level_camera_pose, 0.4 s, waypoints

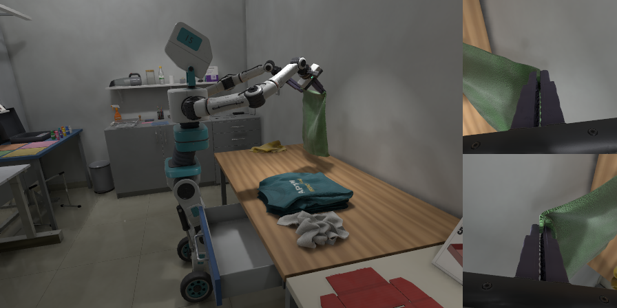R 502 120 1494, 66 59 47, -67 75 0, 3. L 447 122 1731, 80 60 -4, 59 -77 25, 4. Base. Camera 1381, -1 29 96, 100 5 0
R625530623566559547433575500003 L612531683580560496559423525004 B500500500

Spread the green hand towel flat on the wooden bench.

R625530623566559546433575500005 L612531684580560496559423525005
